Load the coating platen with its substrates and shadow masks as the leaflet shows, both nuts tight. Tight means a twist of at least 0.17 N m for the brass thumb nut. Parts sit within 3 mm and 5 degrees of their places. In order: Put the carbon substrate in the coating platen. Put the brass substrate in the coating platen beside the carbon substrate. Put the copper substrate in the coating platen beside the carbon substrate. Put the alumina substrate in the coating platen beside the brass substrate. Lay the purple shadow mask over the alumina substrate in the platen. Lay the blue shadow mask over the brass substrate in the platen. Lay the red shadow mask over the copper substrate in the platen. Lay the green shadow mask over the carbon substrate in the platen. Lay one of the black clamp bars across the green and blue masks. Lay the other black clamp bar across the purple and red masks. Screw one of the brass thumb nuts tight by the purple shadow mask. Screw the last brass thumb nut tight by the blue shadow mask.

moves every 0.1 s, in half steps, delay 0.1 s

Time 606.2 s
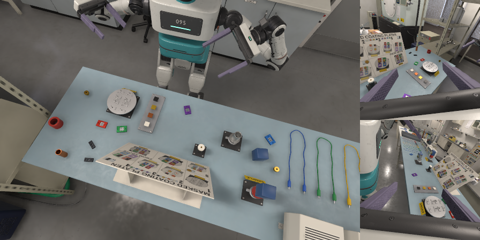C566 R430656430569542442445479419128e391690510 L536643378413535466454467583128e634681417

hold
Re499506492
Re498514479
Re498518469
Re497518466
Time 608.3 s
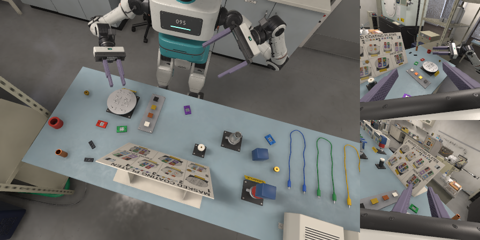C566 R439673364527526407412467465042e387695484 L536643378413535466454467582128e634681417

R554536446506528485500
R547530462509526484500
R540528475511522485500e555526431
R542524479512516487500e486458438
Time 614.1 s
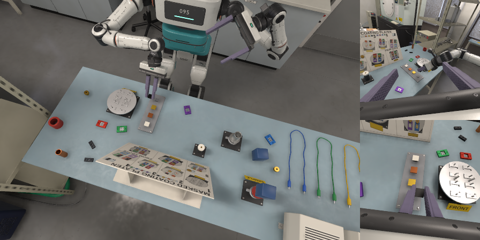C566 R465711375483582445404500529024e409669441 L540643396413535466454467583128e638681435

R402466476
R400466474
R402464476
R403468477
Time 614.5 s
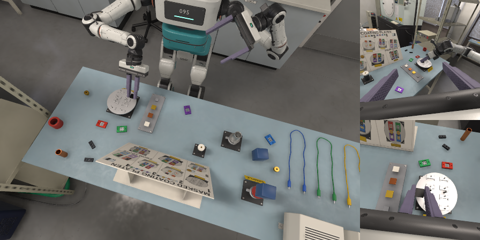C566 R444703369483582445404500529024e397664451 L540643397413535466454467583128e638681435

R408486477
R421508480
R449538488
R477556494
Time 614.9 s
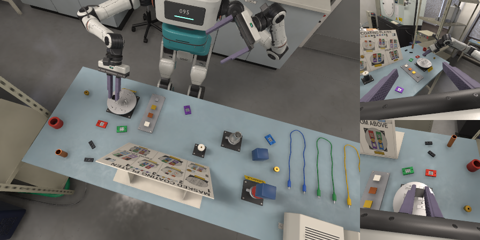C566 R424699364483582446404500529024e391663460 L540643397413535466454467583128e638681435

R492556497e495516514
R498546499e497510508
R500526500
R500508500
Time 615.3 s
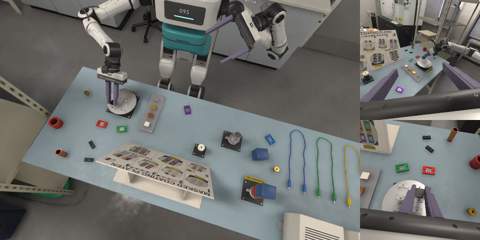C566 R420711364483582445404500529024e390666462 L540643397413535466454467583128e638681435

hold
hold
R500506500
R500510500
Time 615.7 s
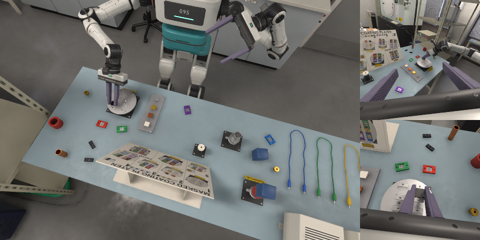C566 R420712364483582445404500530024e390667462 L540643397413535466454467583128e638681435

R500512500
R500510500500498500500
R500510500
R500510500
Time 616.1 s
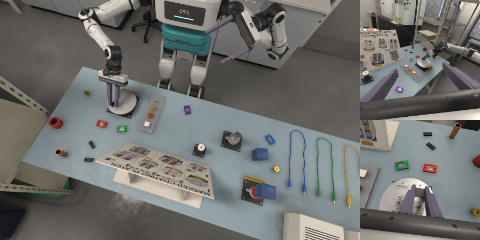C566 R420714363483582445404500529024e390667463 L540643397413535466454467583128e638681435

hold
R502504501
hold
hold
R502504501501500498519
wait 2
R500504500502500501500
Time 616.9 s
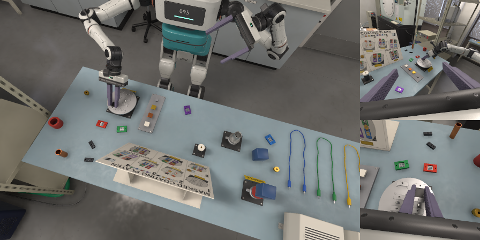C566 R420715363484582445404500529024e390668463 L540643397413535466454467583128e638681435

hold
hold
R497492500
R497470500
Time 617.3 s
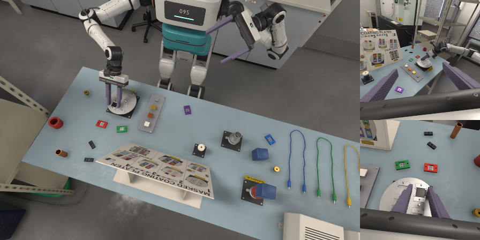C566 R421715364483582445404500529043e391668463 L540643397413535466454467583128e638681435

R510444500
R532430501500502500500
R557446500
R583478501500502500500
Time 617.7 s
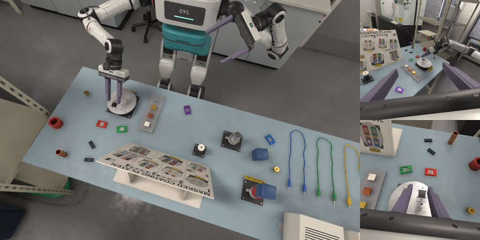C566 R425703364483582445405500530043e391664460 L540643397413535466454467583128e638681435

R598502502500504500500
R602510500500506500500
R603510501500504500500
R602510502500504500500e558502443
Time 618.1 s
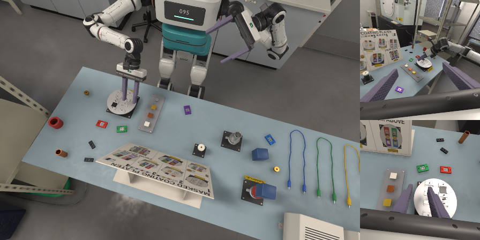C566 R447703364481582446405500533043e400665448 L540643396413535466454467582128e638681435

R600512501500504500500e566496444
R599512500e569504449
R576520501500502500500e556512464
R542534501
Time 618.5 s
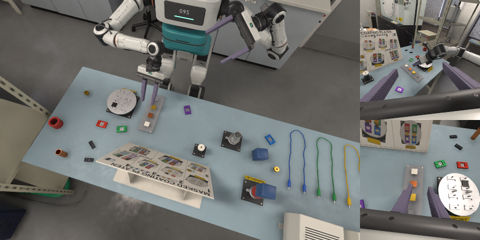C566 R468706364480582446406500535043e415665435 L540643396413535466454467582128e638681435

R514530501
R504514501
hold
hold
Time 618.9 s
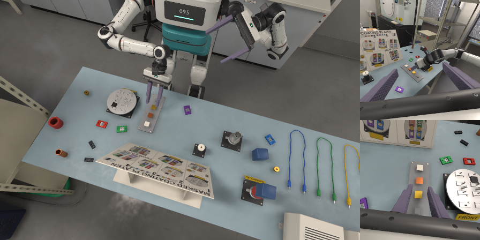C566 R472710364479582446406499535043e419668433 L540643397413535466454467583128e638681435

hold
R500522500500494500500
R500544500500488500500
R498548499500490500500
R500538500
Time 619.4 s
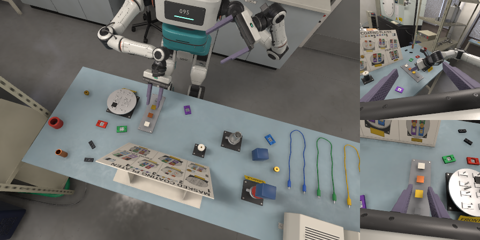C566 R472715364482582446405499531043e418670434 L540643397413535466454467583128e638681435

R500522500
hold
R498500499
hold
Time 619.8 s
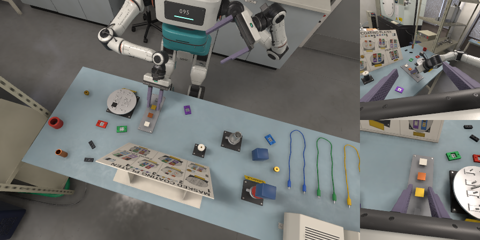C566 R472721364483582445404499529043e417673435 L540643397413535466454467583128e638681435

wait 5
R498500499500500500460
R498500499500500500460
R500500500500500500460
hold
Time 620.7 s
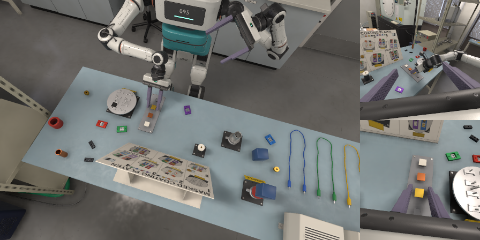C566 R472721364483582445404499529043e417673436 L540643397413535466454467583128e638681435

R500500500500498500460
R500500500500500500476
hold
hold
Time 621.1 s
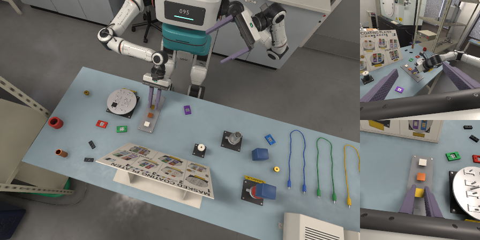C566 R472720364483582445404500529024e417673436 L540643397413535466454467583128e638681435

R500488500
R500468500
R490448503
R470436510
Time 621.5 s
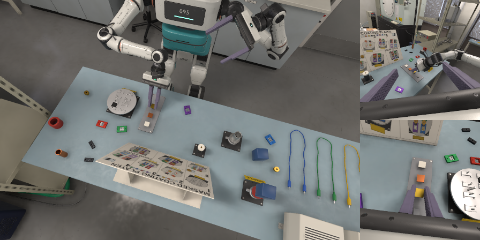C566 R472716364483582445404500529024e417671435 L540643396413535466454467583128e638681435

R444442519
R424462526
R412478530
R409484530
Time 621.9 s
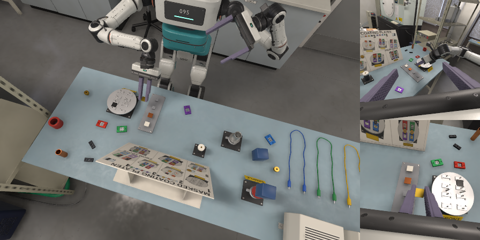C566 R458705368483582445404500529024e408666441 L540643397413535466454467583128e638681435

R410484531
R409482530
R412488530e448486576
R417498529e455488576
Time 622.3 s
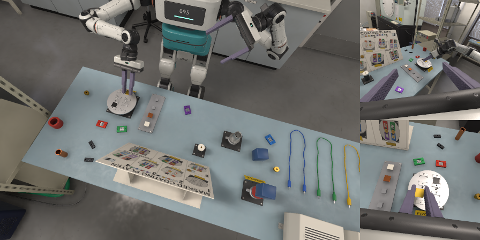C566 R438701375483582445404500529024e394664456 L540643397413535466454467583128e638681435

R435514522
R459536512
R481546506500500500500
R493542503
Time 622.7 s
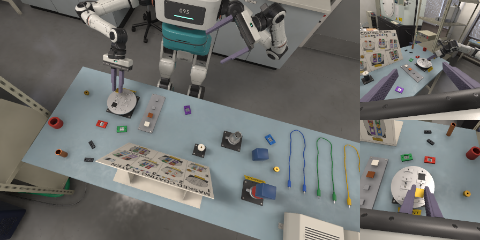C566 R426706379483582445404500529024e387664470 L540643397413535466454467583128e638682436

R500528500
R500514500
hold
hold
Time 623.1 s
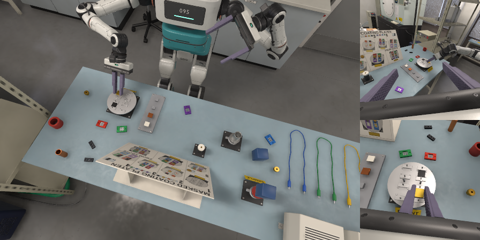C566 R425712380483582445404500529024e386666471 L540643397413535466454467583128e638681436

hold
R502504501
R502508501
R502510501
R500510500
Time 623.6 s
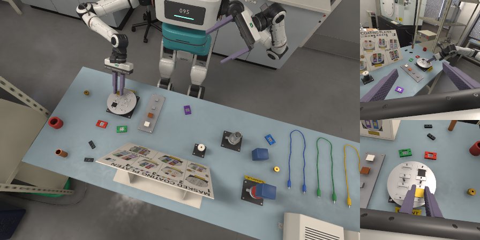C566 R425713380483582445404500529024e386666472 L540643397413535466454467583128e638681436

R500510500
R500510500
hold
hold
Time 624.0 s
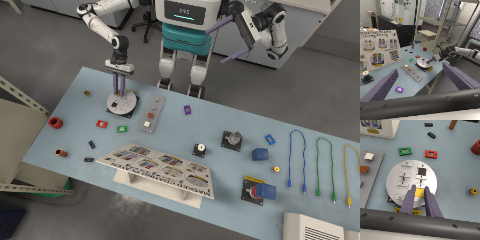C566 R425715380483582445404500529024e386667472 L540643397413535466454467583128e638681436

R500502500501498498519
hold
R500502500500500500500
hold
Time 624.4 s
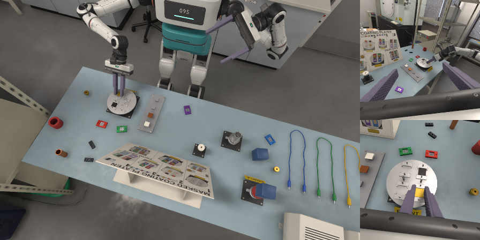C566 R425715380484582445404500529024e386667472 L540643397413535466454467583128e638681436

hold
hold
R500500500
hold
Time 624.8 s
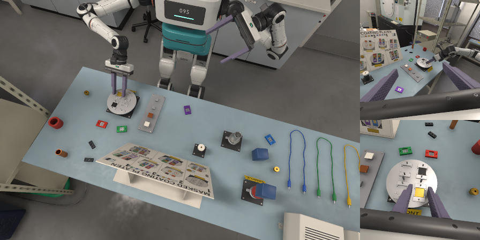C566 R426715380484582445404500529043e386667472 L540643397413535466454467583128e638681436

R500496500
R500476500
R502454497
R517438487
R535436476
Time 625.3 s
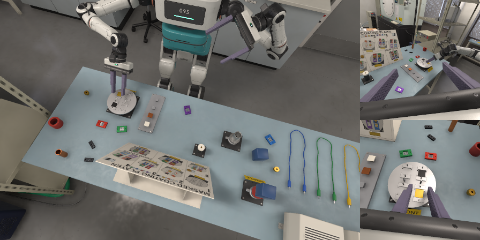C566 R426710380484582445404500529043e386666471 L540643397413535466454467583128e638681436

R558462461e537486425
R576494449e549496415
R583508444e556500417
R584510442e562504421
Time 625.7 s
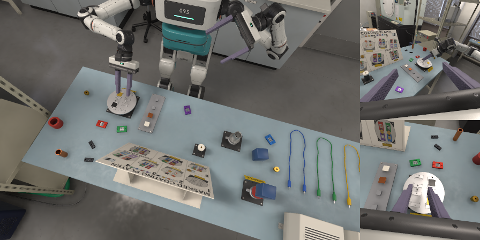C566 R438702372484582445404500529043e393663457 L540643397413535466454467582128e638681436

R586510443
R584510445
R582512446
R576516449
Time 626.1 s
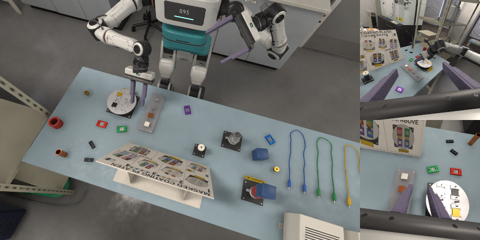C566 R456704359483582446404500529043e409664440 L540643396413535466454467582128e638681435

R551526468
R522534486
R505524496
hold
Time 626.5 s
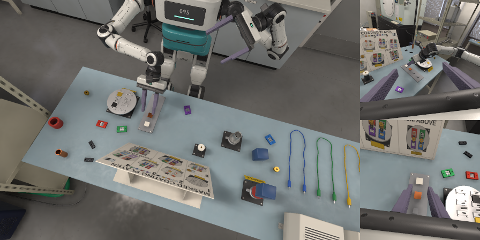C566 R468709352483582446404500529043e419666433 L540643396413535466454467582128e638681435

R500500500
hold
R500504500
R502524501
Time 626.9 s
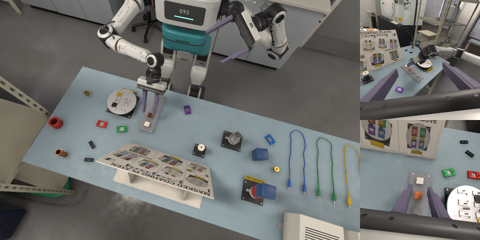C566 R468710351484582445404500529043e419667433 L540643397413535466454467583128e638681435

R500542503
R499546502
R500538500
R500524500
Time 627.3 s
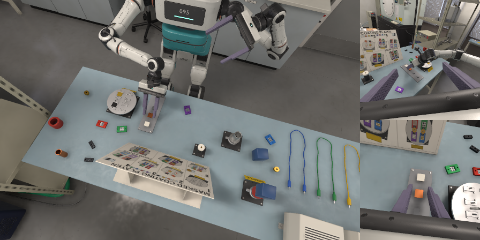C566 R468719352484582445404500529043e419670434 L540643397413535466454467583128e638681435

hold
hold
hold
R502500501500502500460
R502500501500502500460
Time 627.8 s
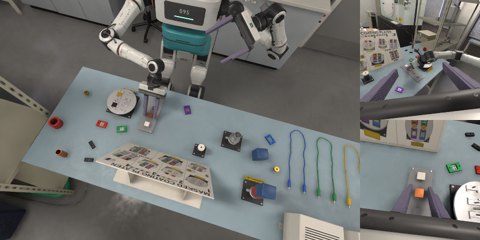C566 R468721352483582445404500529043e419672434 L540643397413535466454467583128e638681435

R500500500500500500460
hold
R500500500500500500472
hold
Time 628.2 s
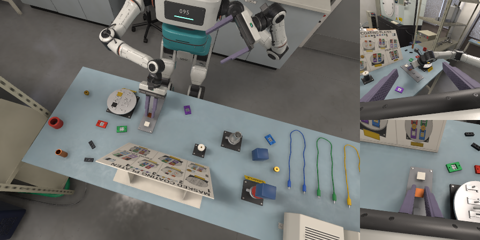C566 R468721352483582445404500529024e419672434 L540643397413535466454467583128e638681435

R499486502
R496464502
R474448506
R440446511
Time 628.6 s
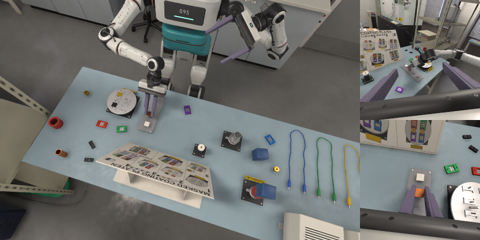C566 R467715352483582445404500529024e419670434 L540643396413535466454467583128e638681435

R414452517
R404458519
R403464521
R403466521
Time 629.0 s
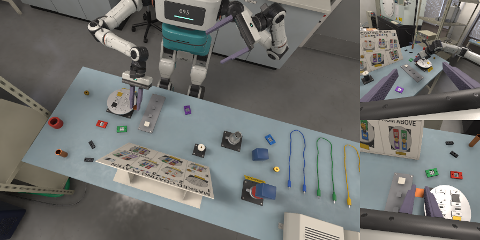C566 R448705356483582445404500529024e407665441 L540643397413535466454467583128e638681435

R418486517
R447524511
R474548506
R490548503
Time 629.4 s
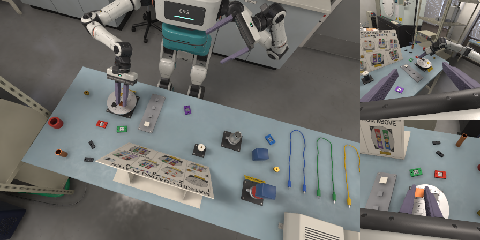C566 R433706359483582445404500529024e397665452 L540643397413535466454467583128e638681435

R497532500
R500514500
hold
hold
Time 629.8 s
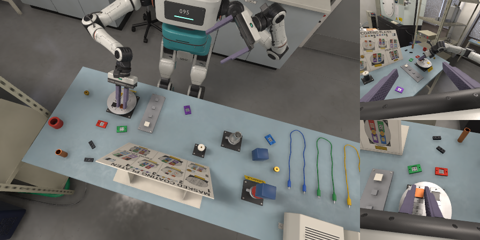C566 R433712359483582445404500529024e396668454 L540643397413535466454467583128e638681435

R503504500
R503508500e501498498
R503512500500498500500e500498500
R502510501
R500512503
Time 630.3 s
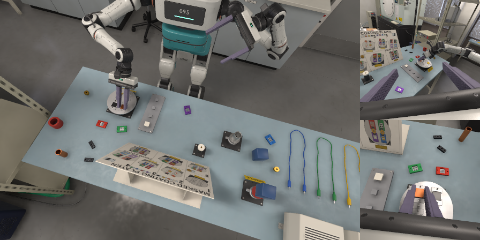C566 R433713359483582445404500529024e396668453 L540643396413535466454467583128e638681435

R500510500
hold
R501502498
hold
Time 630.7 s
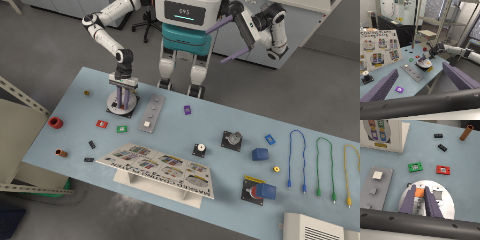C566 R433715360483582445404500529024e396668454 L540643397413535466454467583128e638681435

hold
R500502500500500500519
hold
hold
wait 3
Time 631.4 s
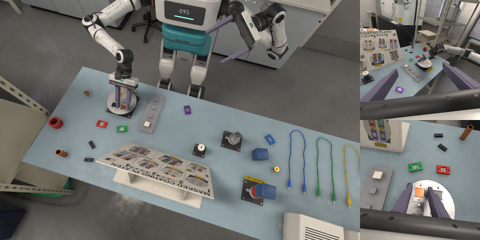C566 R433715360483582445404500529043e396668454 L540643397413535466454467583128e638681435

R501490498
R501472498
R511458491
R532454479
R554464463
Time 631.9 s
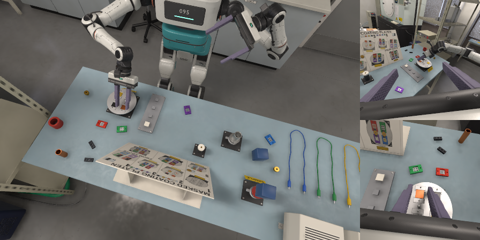C566 R434710359484582445404500529043e397666452 L540643397413535466454467583128e638681435

R568484453
R574498450
R576502449
R575504451
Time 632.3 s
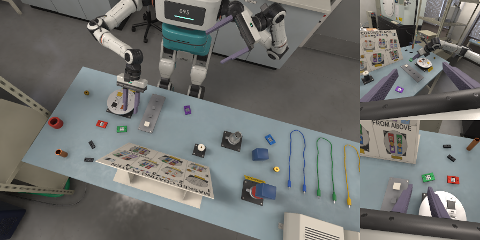C566 R448705349483582445404500529043e409664440 L540643396413535466454467582128e638681435

R571508453
R554516463
R529526481
R509526494
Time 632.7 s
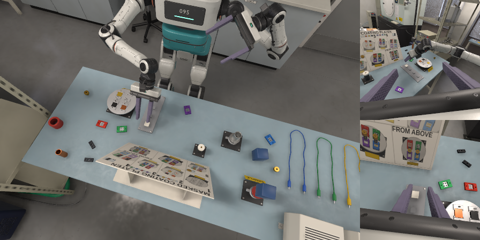C566 R463707339483582445404500529043e423664430 L540643396413535466454467582128e638681435

hold
R500502500500500500500
hold
hold
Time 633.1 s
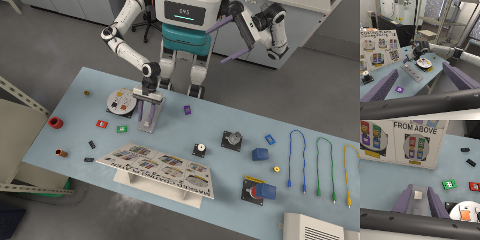C566 R464711339483582445404500529043e424666430 L540643397413535466454467583128e638681435

R502522501
R502542501
R500548503
R499538502
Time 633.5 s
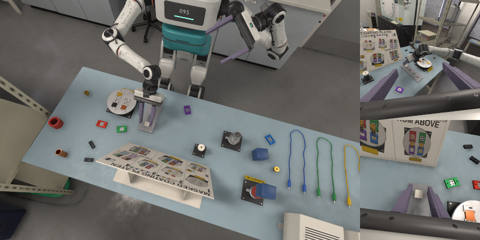C566 R464717339483582445404500529043e425668430 L540643396413535466454467583128e638681435

R500522500
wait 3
R500500500500500500460
R500500500500500500460
R500500500500500500460
